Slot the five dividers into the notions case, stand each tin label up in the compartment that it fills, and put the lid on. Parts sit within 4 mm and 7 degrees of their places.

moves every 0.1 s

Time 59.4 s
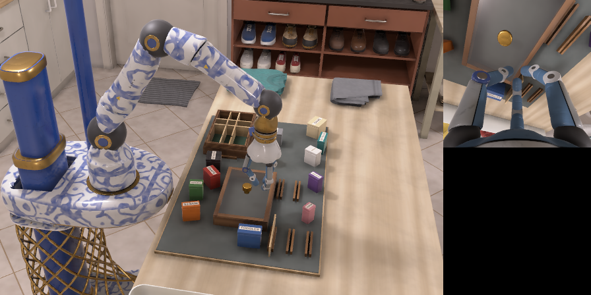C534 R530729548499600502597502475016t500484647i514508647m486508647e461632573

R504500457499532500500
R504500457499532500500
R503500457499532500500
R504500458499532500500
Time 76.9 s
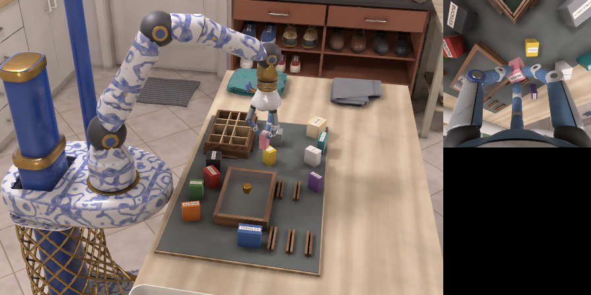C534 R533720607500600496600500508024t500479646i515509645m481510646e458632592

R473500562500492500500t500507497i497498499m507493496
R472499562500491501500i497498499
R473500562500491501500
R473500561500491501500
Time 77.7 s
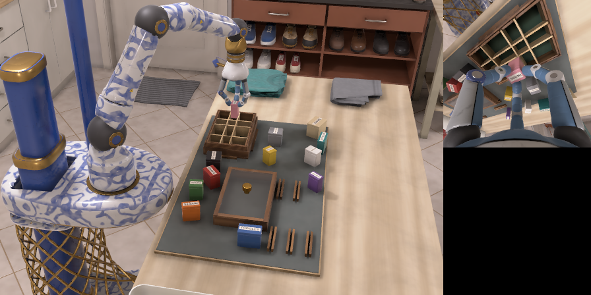C534 R512721654500600494595501531024t500479646i516509646m481510646e453634607

R493510515
R498510506
hold
R500502500
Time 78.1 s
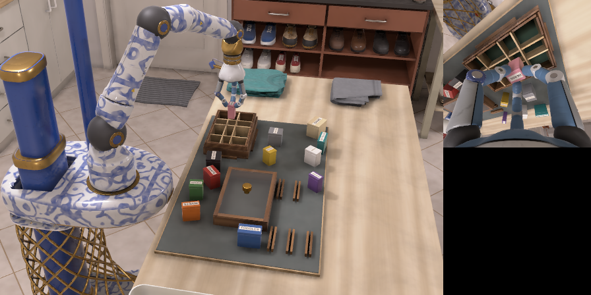C534 R510725658500600494594502533024t500479646i516509646m481510646e454636609

hold
Ri498498499m507492496
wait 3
R500502499502499501500
R500506499503499501500
R501509499
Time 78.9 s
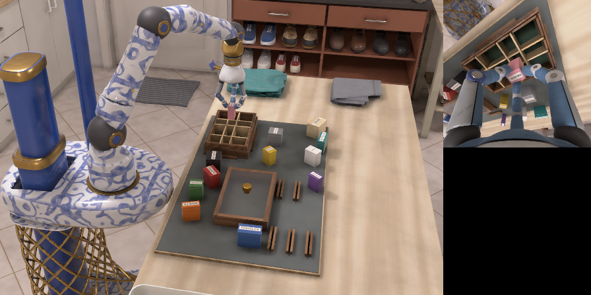C534 R510726658500600497594501534024t500479646i516509646m481510646e454636609

R500512499501500500500
R500517500
R500520499
R500520500
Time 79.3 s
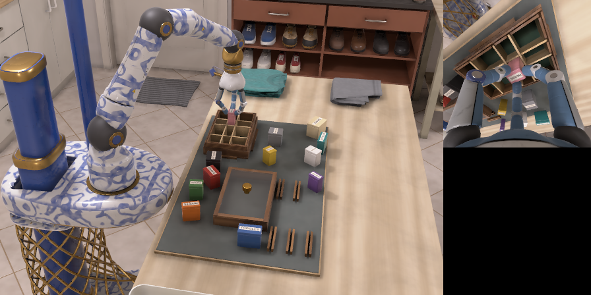C534 R510733658499600498594501534024t500479646i516509646m481510646e456637610

R500518500
R499515500
R500511500t500506498i499498500m505494498
R500506500t500502499i500499500m502498499
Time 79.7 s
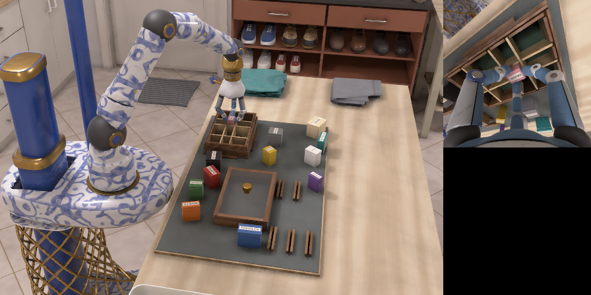C534 R510739658499600498594501534025t500479646i516509646m481511646e458639611

R500503500t500499500i501500500m499500500
Rt500499500i501501500m499500500
Rt500498500i502501500m498501500
Rt500498500i502502500
hold
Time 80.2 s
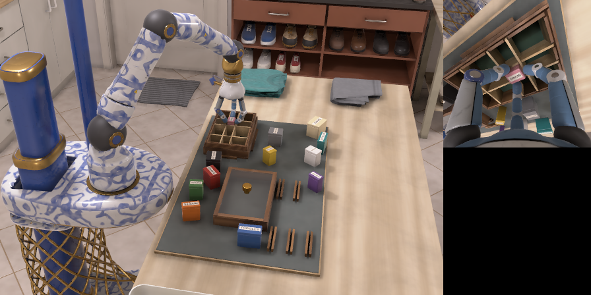C534 R510740658500600498594501534031t500476646i519511646m479512646e458639611

Ri502502500
Rt500499500i503502500
Rt500499500
Rt500499500i502501500m499501500
R500499499
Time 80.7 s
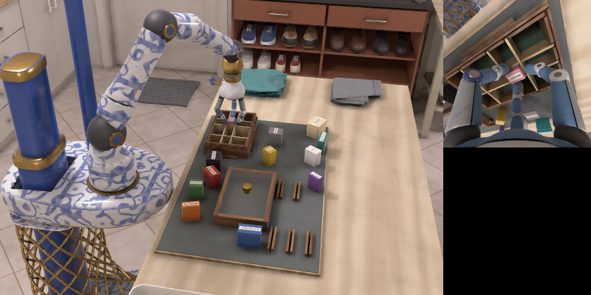C534 R510740658500600498594501534034t500475646i521513646m478512646e458639611

R500494499
R500487499
R501478498500499500500
R504473495500497500500t500496500i503502500m497502500
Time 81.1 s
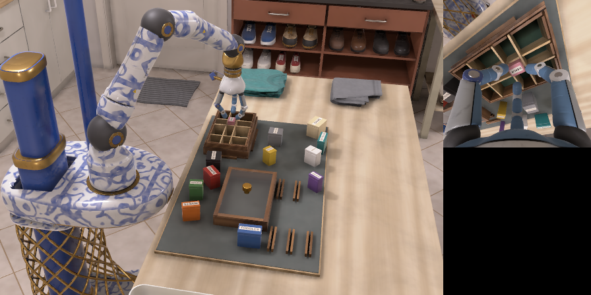C534 R510734657500600498594501535035t500475646i522513646m478513646e456637610

R509479487500493500500t500495500i505503500m496502500
R515488478500489501500
R522495466501483501500
R528498457501479500500e508498483
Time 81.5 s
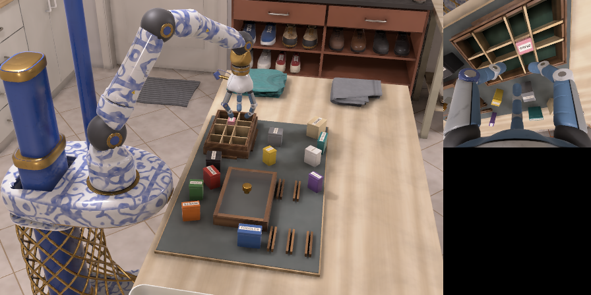C534 R518729647499600499585501552045t500470646i526515646m474515646e457635604

R532500450501476500500
R533500449500475500500
R533500448500474499500
R532500450500475499500
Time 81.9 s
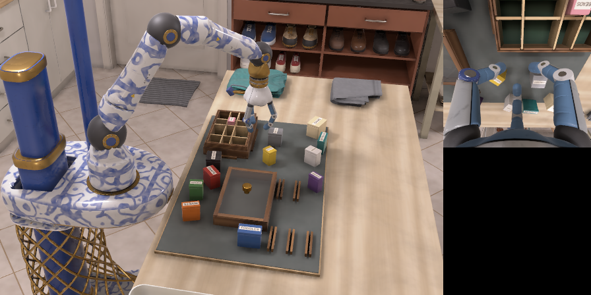C534 R532729625500600500561500579045t500470646i527516646m474515646e463636596

R528501457500478500500
R522503465500482500500
R514509478500489499500
R508514487500494499500
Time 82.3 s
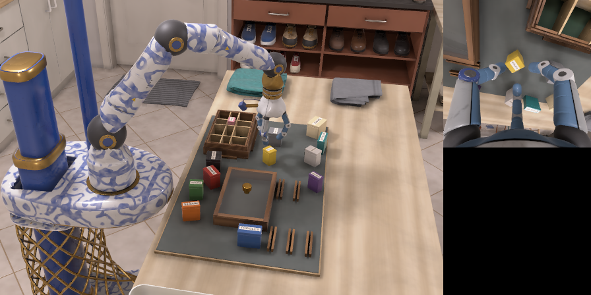C534 R540732613500600500542500591045t500470646i527516646m474515646e468638589

R504514494
R501511498500499500500
R499506500
hold
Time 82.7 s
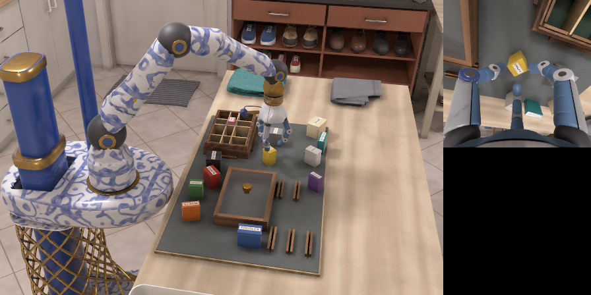C534 R541736612500600500540500591045t500470646i527516646m474515646e470640589

hold
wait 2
R500502501
R500505501
R500508501
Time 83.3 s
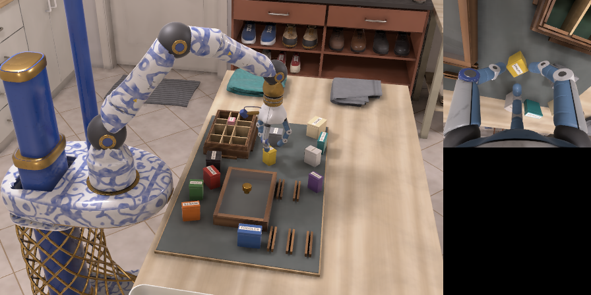C534 R541737612500600500540500591045t500470646i527516646m474515646e471640589

R500510500
R500510500
R500509500t500502500i498499500m502499500
R500506500t500504500i496498500m504498500
